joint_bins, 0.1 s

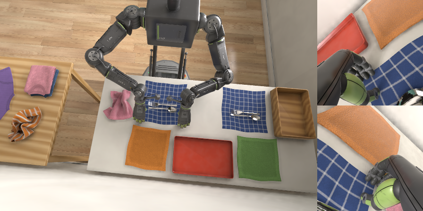R joints 87 35 -107 102 46 -63 83, 531 -122 16, -3 0 -100, 100 0 -3, 24, tips 15 28 125, 21 67 126, 4 66 125, -12 67 122, -28 69 109. L joints 47 28 -54 101 25 -85 53, 534 117 15, -2 0 -100, -100 0 2, 27, tips 15 -26 124, 21 -68 125, 4 -67 125, -12 -67 122, -28 -69 109. Torso joints 371. Base. Camera 784 3 1125, -29 -3 -96, -10 99 0

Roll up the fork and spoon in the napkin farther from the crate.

128 128 128 128 128 128 128 40 128 130 128 128 127 128 128 126 128 128 126 127 128 126 128 128 128 128 128 128 128 128 53 128 127 128 128 129 128 128 130 128 128 130 128 128 130 128 128 128 128 128
